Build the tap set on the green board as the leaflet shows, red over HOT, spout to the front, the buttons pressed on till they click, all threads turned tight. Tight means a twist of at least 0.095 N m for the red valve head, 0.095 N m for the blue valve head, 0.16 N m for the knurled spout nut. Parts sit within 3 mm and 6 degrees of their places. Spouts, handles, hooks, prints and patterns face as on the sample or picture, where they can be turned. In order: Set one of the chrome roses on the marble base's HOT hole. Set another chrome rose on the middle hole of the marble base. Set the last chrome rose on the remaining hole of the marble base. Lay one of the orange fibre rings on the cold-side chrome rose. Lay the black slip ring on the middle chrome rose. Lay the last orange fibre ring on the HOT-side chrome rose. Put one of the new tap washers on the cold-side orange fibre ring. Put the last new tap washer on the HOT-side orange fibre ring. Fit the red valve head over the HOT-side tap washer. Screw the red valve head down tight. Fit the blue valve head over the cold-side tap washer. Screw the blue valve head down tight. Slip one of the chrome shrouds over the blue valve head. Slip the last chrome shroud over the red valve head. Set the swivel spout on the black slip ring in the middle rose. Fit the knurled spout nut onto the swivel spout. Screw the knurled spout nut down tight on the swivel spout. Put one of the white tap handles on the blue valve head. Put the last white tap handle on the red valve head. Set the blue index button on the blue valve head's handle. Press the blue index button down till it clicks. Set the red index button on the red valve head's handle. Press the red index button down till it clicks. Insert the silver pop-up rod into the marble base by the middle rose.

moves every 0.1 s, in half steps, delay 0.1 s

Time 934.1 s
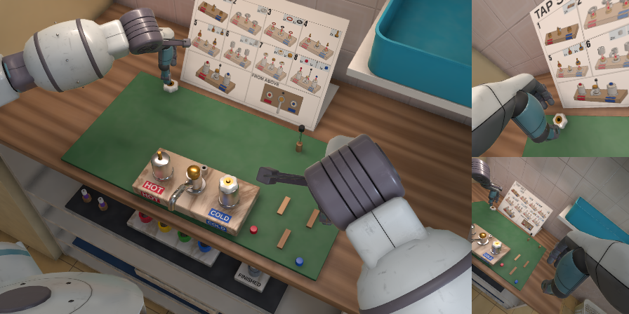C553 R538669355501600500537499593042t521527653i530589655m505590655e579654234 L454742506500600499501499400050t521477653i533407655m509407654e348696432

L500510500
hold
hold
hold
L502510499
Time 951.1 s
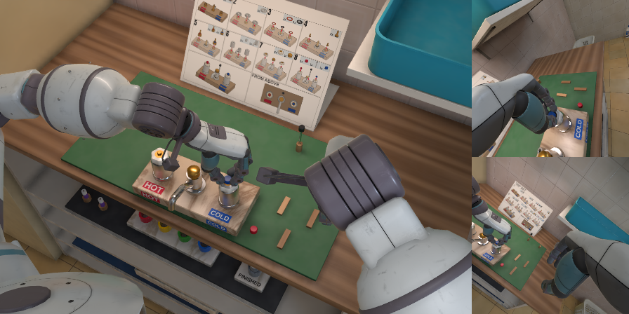C553 R538669354501600500537499593042t521527653i530589655m505590655e579654234 L495726405500600500403500477008t521457653i534429655m509428654e362695437

Lt500500499i500499499m500499499
Lt500501500i500499500m500499500
Lt500504500i500494500m500495500
Lt500505500i499493500m500493500
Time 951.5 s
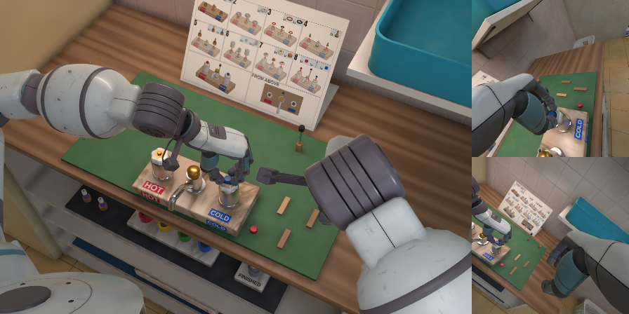C553 R538669354501600500537499593042t521527653i530589655m505590655e579654234 L495726405500600500403500477012t521459653i534426654m509426654e362695437

Lt500504500
Lt500501500i500498500m500498500
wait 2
L500496500i500501500
L500492500
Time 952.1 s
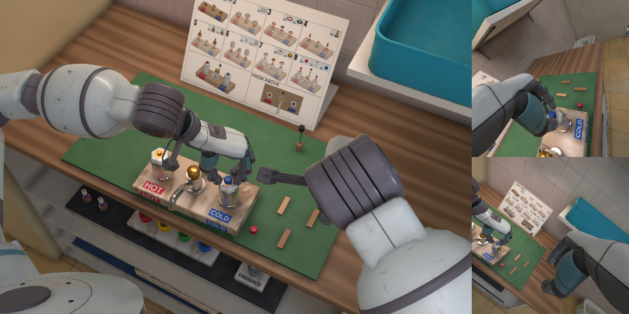C553 R538669354501600500537499593042t521527653i530589655m505590655e579654234 L495726405500600500403500477020t521462653i534421654m509422654e362695437

L500488500
L500484500
L500486500
hold
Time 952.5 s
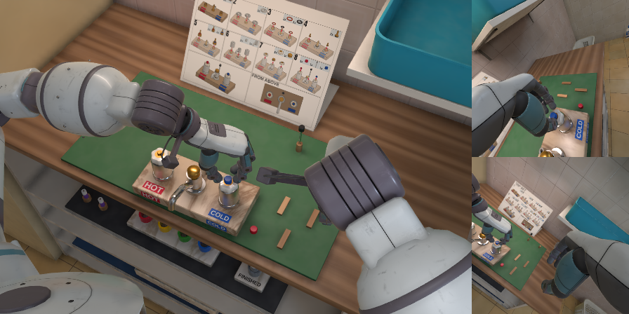C553 R538669354501600500537499593042t521527653i530589655m505590655e579654234 L495724406500600500403500477020t521462653i534422654m509422654e363695437

hold
hold
L508500504t500497500i500502500m500502500
L518500506t500495500i500504500m500504500
L515500506
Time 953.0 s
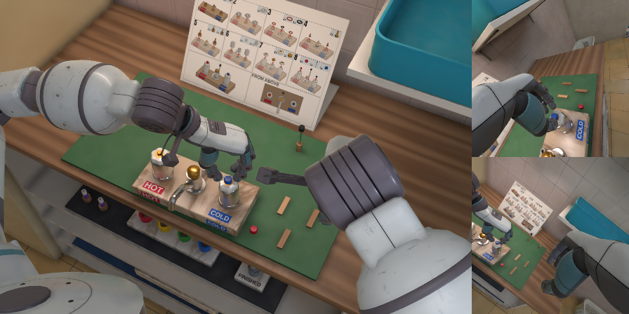C553 R537669354501600500537499593042t521527653i530589655m505590655e579654234 L496723406500600500403500477018t521461653i534423654m509423654e365695438

Lt500496500i500504500m500504500
L500502500t500496500i500504500m500504500
Lt500496500i500504500m500504500
L500504500t500496500i500504500m500504500
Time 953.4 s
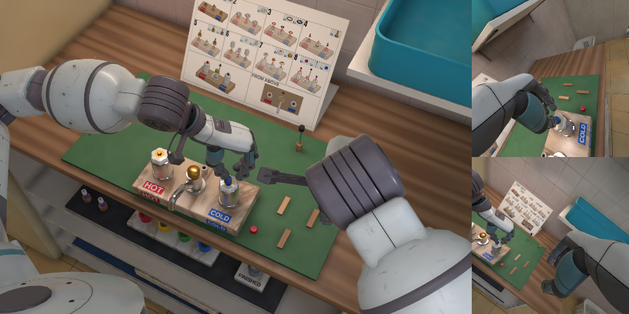C553 R538669354501600500537499593042t521527653i530589655m505590655e579654234 L497723406500600500403500477007t522456653i534428654m509428654e365695438

L500508500t500496500i500504500m500504500
L500512500t500496500i500504500m500504500
L500518500t500496500i500505500m500504500
L501524502t500499500i500501500m500499500
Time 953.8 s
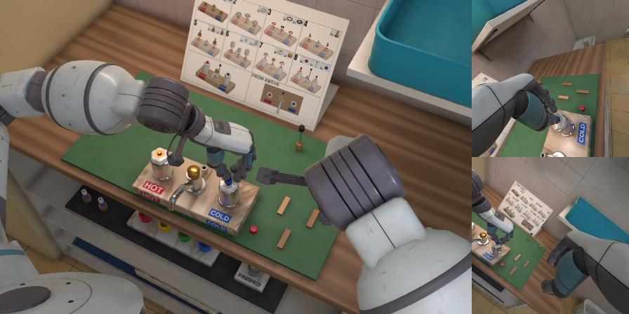C553 R537669354501600500537499593042t521527653i530589655m505590655e579654234 L497724406500600500403500477000t522452653i534433655m509432654e365696438

L503532503t500495498i499502499m500501499
L504538505t501490496i499504498m500504498
L507542505t502484494i498507497m500508497
L507542505t502484495
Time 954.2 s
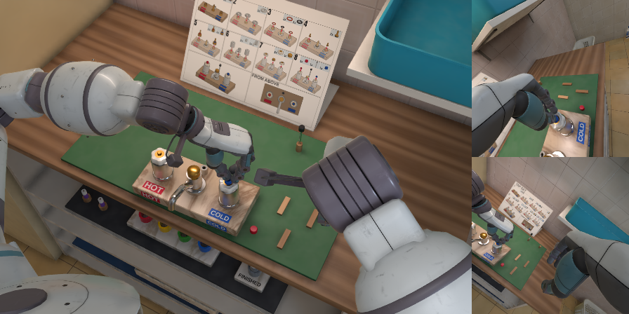C553 R537668354501600501537499593042t521527653i530589655m505590655e579654234 L497724406500600500403500477000t521449652i533436654m509435653e365696438

L508542506
hold
hold
L508532506t502486495
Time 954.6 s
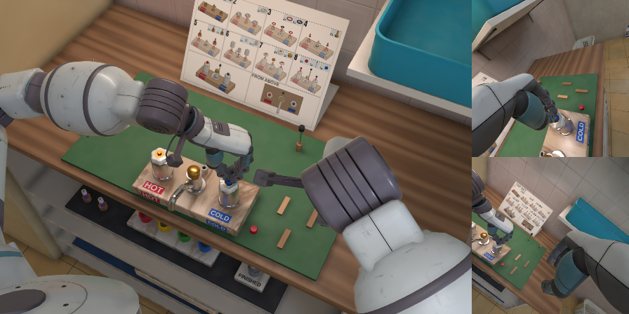C553 R537668354501600501537499593042t521527653i530589655m505590655e579654234 L496724406499600500403499478000t521448652i533437653m509436653e365696438

L508522506t502493497i500499500m499499499
L508510506500500497500t501506500i501491501m500490501
L507500505t500514501i502488502m500485502
L504492502t500515501i501487501m500486502e494490500
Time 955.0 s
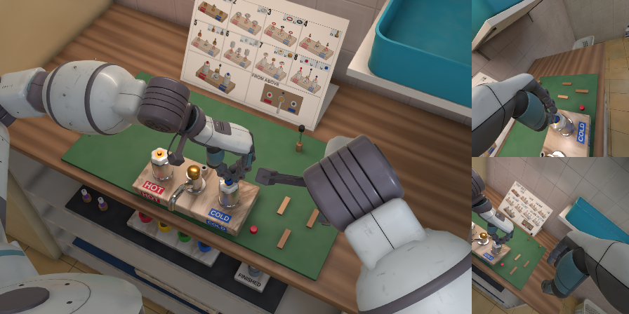C553 R538669354501600500537499593042t521527653i530589655m505590655e579654234 L497724407499600499403499478003t522453652i534430654m509428654e366696438

L502486499t499514501m500493501
L499482498t500506500
L499484498t500501500
L500478500t500498500
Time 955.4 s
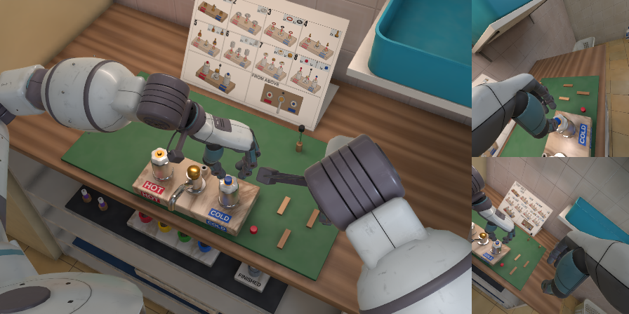C553 R537668354501600500537499593042t521527653i530589655m505590655e579654234 L497721406500600500403500478023t521465653i534422654m509421655e366694438

L503474497500498500500
L511488485500492500500
L518510472500482500500
L521530466500474500500
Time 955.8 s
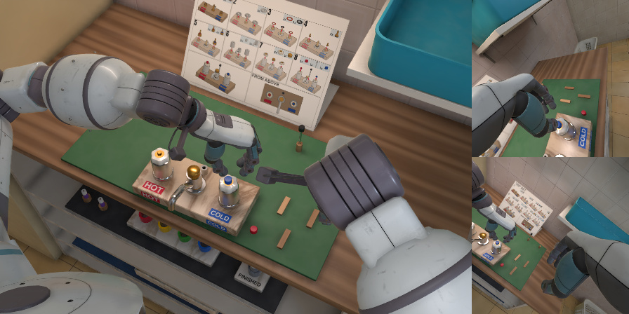C553 R537669354501600500537499593042t521527653i530589655m505590655e579654234 L499719403500600500404500471021t521463653i534421654m509421655e370694439

L523536468501468502500
L521540469501466502500
L521538472500466500500
L518538472500466500500e560512507
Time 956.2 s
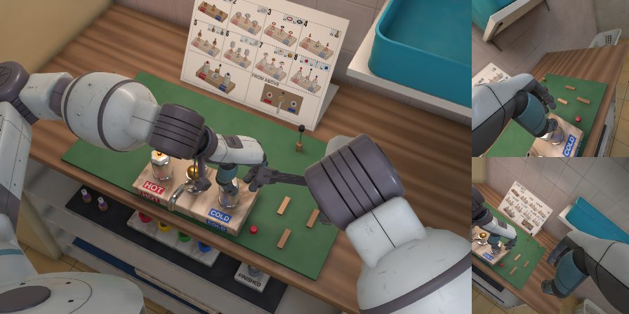C553 R538669354501600500537499593042t521527653i530589655m505590655e579654234 L504727397500600500414500449021t521463653i534421654m509421655e382697441

L518540472500464500500e569512505
L518540472500466500500
L519540473501466502500
L516538479501472502500
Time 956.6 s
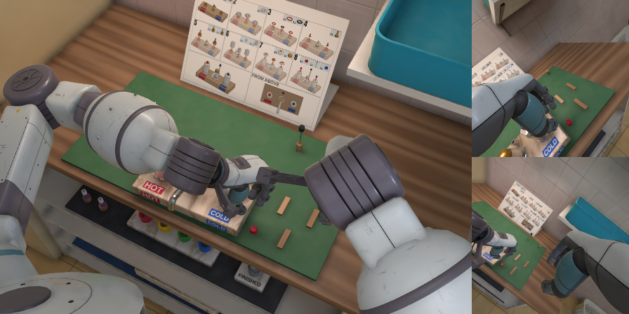C553 R538669354501600500537499593042t521527653i530589655m505590655e579654234 L508735391501600499430500429021t521463653i534421654m509421655e397701441

L510532484501478502500
L504524492501488502500
L502514499
L500508500500500500500
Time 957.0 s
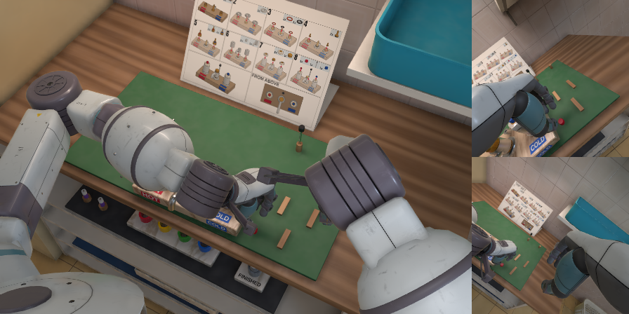C553 R538669354501600500537499593042t521527653i530589655m505590655e579654234 L509740389500600500437500422021t521463653i534421654m509421655e403704441

hold
hold
hold
L500510500
L500520500
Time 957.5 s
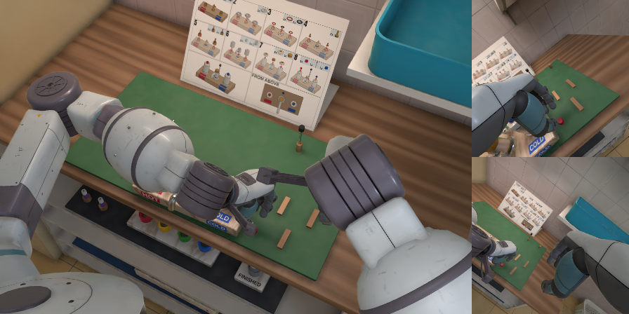C553 R538669354501600500537499593042t521527653i530589655m505590655e579654234 L509741389500600500437500422021t521463653i534421654m509421655e403705441

L501526502
L503526500e499506498
L502528499
L500532500
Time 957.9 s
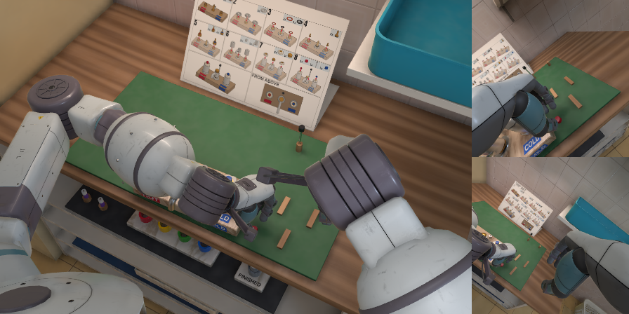C553 R538669355501600500537499593042t521527653i530589655m505590655e579654234 L509747389500600500437500422021t521463653i534421654m509421655e403707440

L500536500
L500536500
L500526500
L500518500
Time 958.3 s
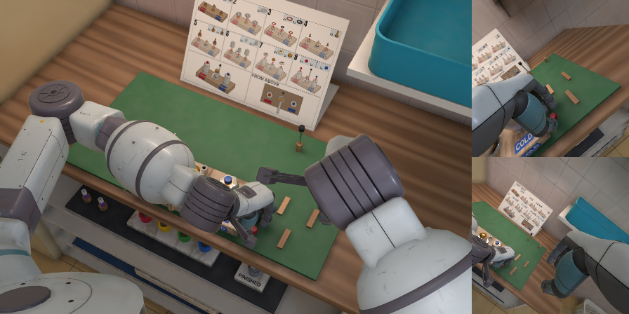C553 R538669355501600500537499593042t521527653i530589655m505590655e579654234 L509754389500600500437500422021t521463653i534421654m509421655e401711440

L500510500
hold
hold
hold
Lt500498500i500503500m500503500
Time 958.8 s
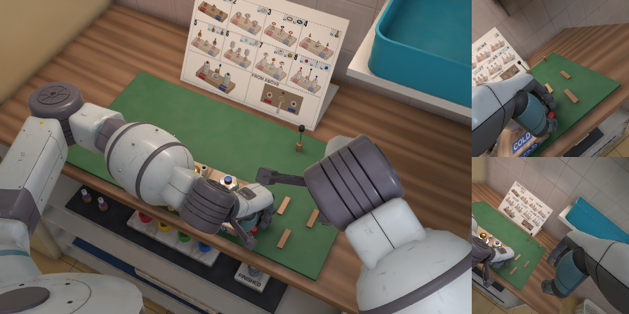C553 R537669354501600500537499593042t521527653i530589655m505590655e579654234 L509754389500600499437500422021t521463653i534421654m509421654e401711440

Lt500496500i500504500m500505500
Li500505500
Lt500495500i499505500m500505500
Li500505500m500505500
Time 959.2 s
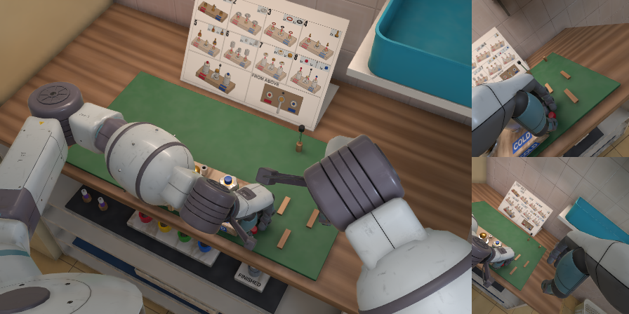C553 R537669354501600500537499593042t521527653i530589655m505590655e579654234 L509754389500600499437500422015t521461653i534426655m509426655e401711440

Lt501495500i500505500m500505500
Lt501494500i500505500m500505500
Lt501496500i500505500m500505500
Lt501496499i499501499m500501499
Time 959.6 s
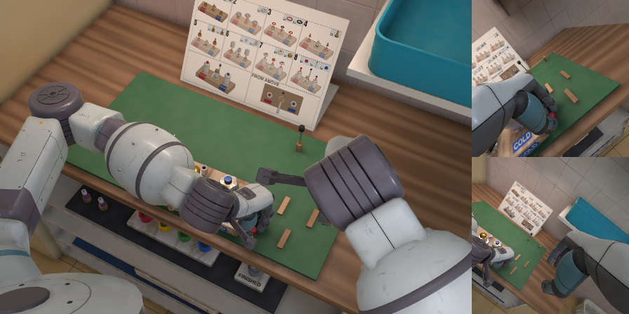C553 R537669354501600500537499593042t521527653i530589655m505590655e579654234 L509754389500600499437499422009t521461654i534431655m509431655e401711440

Lt501490497i499503498m500503498
Lt502483495i498505498m500505497
Lt502479494i499507498m499507497
L501508502503498500500t502481494
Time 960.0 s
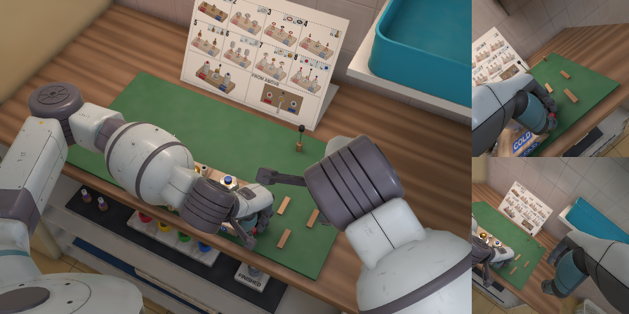C553 R537669354501600500537499593042t521527653i530589655m505590655e579654234 L509754389500600499437499422008t521460654i533432654m509432654e401711440

Lt502480494i499508497
L503502503i498508497m500506497
L501488504
L501464502m500507497e504476505
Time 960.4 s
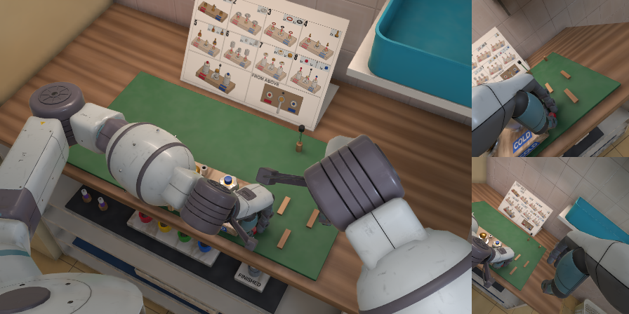C553 R538669355501600500537499593042t521527653i530589655m505590655e579654234 L509753389500600500438500422006t521458653i534432655m509432654e402711440

L500438500e510462505
L497414500500502500500e510456505
L496398501e510450505
L481396511500502500500e487446506
